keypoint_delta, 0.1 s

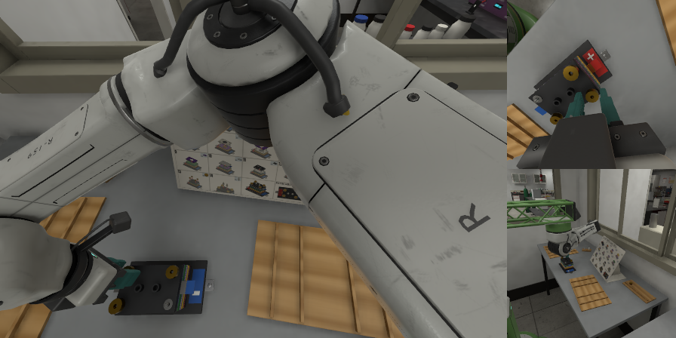R -268 416 4, 0 100 0, -90 0 44, 32. Base. Camera 520, 0 85 52, 100 0 0

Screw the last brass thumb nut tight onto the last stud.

R512479503500499501500499501
